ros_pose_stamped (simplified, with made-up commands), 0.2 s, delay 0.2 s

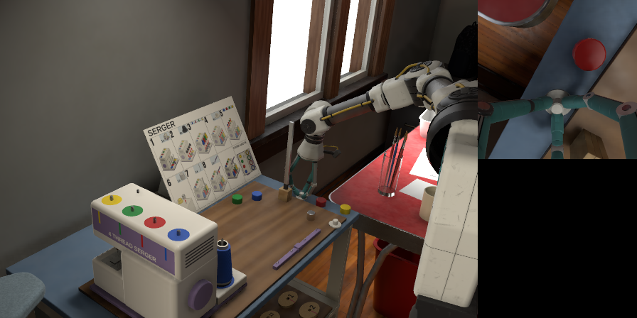R 456 -700 797, 10 -2 -99, 24 97 0, 12, tips 0 -13 199, 11 6 199, -10 6 199. Base. Camera 67 786 1668, 35 -83 -44, -91 -41 4
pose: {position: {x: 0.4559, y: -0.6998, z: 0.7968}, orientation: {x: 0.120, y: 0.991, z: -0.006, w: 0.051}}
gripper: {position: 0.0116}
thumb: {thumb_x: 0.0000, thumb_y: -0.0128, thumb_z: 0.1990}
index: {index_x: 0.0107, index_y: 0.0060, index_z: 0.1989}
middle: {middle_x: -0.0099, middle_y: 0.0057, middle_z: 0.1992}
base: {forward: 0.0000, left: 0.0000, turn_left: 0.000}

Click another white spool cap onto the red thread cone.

pose: {position: {x: 0.4537, y: -0.7001, z: 0.8058}, orientation: {x: 0.120, y: 0.991, z: -0.006, w: 0.052}}
gripper: {position: 0.0000}
thumb: {thumb_x: 0.0000, thumb_y: -0.0018, thumb_z: 0.1946}
index: {index_x: -0.0038, index_y: -0.0025, index_z: 0.1928}
middle: {middle_x: 0.0044, middle_y: -0.0024, middle_z: 0.1928}
base: {forward: -0.0001, left: 0.0002, turn_left: 0.000}
